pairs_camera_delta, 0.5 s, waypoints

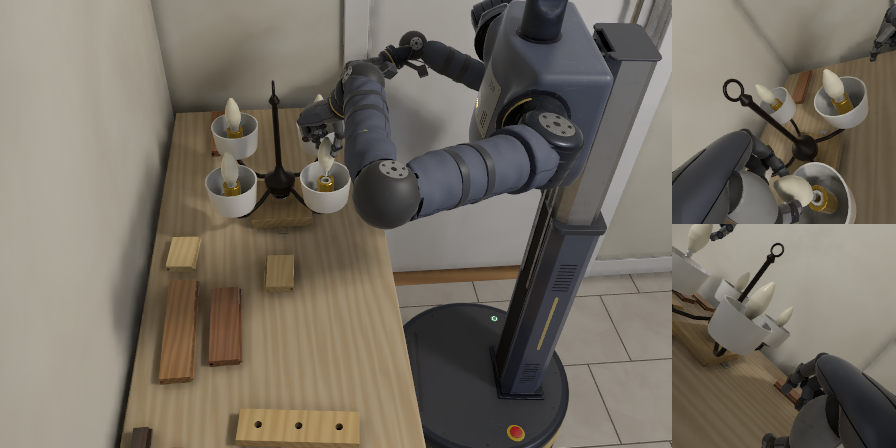R 29 -308 1668, -48 77 42, -77 -14 -63, 32, tips 15 14 124, 15 79 126, 6 44 74, -10 40 66, -21 39 60. L -22 -156 1326, 0 72 69, 77 44 -46, 15, tips 15 -25 124, 15 -64 125, 6 -45 63, -10 -43 56, -22 -42 51. Base. Camera 1894, 0 -72 -69

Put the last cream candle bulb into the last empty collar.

R: position x=+0 y=+0 z=+0 thumb thumb_x=+0 thumb_y=+0 thumb_z=+0 index index_x=+0 index_y=+0 index_z=+0 middle middle_x=+0 middle_y=+0 middle_z=+0 ring ring_x=+0 ring_y=+0 ring_z=+0 little little_x=+0 little_y=+0 little_z=+0 | L: position x=+0 y=+9 z=+9 grip=-15 thumb thumb_x=+1 thumb_y=-15 thumb_z=-3 index index_x=+2 index_y=+14 index_z=-4 middle middle_x=+0 middle_y=+0 middle_z=+0 ring ring_x=+0 ring_y=+1 ring_z=+0 little little_x=+0 little_y=+0 little_z=+0 | base forward=+0 left=+0 turn_left=+0.0
